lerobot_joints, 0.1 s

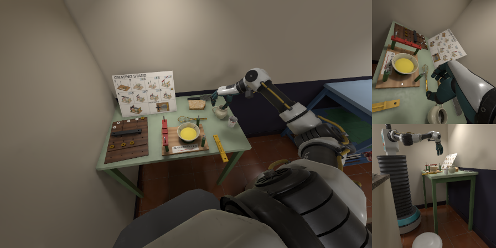R joints 13 69 98 97 -69 -36, 461 -433 1097, 9 11 -99, 73 67 15, 39, tips 15 20 124, 21 74 125, 4 74 125, -13 74 122, -28 77 109. Torso joints 448. Base. Head -26 49. Camera 61 -40 1548, 59 -28 -75, -43 -90 0
{"j1.pos": 13.0, "j2.pos": 68.8, "j3.pos": 98.2, "j4.pos": 97.2, "j5.pos": -68.7, "j6.pos": -35.8, "grip.pos": 41, "thumb_x.pos": 15.0, "thumb_y.pos": 19.9, "thumb_z.pos": 124.3, "index_x.pos": 20.7, "index_y.pos": 74.0, "index_z.pos": 125.4, "middle_x.pos": 3.9, "middle_y.pos": 74.1, "middle_z.pos": 125.0, "ring_x.pos": -12.6, "ring_y.pos": 74.2, "ring_z.pos": 121.8, "little_x.pos": -27.7, "little_y.pos": 76.9, "little_z.pos": 109.2, "t1.pos": 447.7, "forward.pos": 0.0, "left.pos": 0.0, "turn_left.pos": 0.0, "pan.pos": -25.7, "tilt.pos": 48.6}

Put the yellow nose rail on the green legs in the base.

{"j1.pos": 13.0, "j2.pos": 68.7, "j3.pos": 98.2, "j4.pos": 97.2, "j5.pos": -68.7, "j6.pos": -35.8, "grip.pos": 40, "thumb_x.pos": 15.2, "thumb_y.pos": 19.8, "thumb_z.pos": 124.3, "index_x.pos": 20.7, "index_y.pos": 74.1, "index_z.pos": 125.4, "middle_x.pos": 3.9, "middle_y.pos": 73.3, "middle_z.pos": 125.0, "ring_x.pos": -12.6, "ring_y.pos": 75.0, "ring_z.pos": 121.8, "little_x.pos": -27.7, "little_y.pos": 76.8, "little_z.pos": 109.2, "t1.pos": 447.7, "forward.pos": -0.2, "left.pos": 0.1, "turn_left.pos": 0.0, "pan.pos": -25.7, "tilt.pos": 48.6}
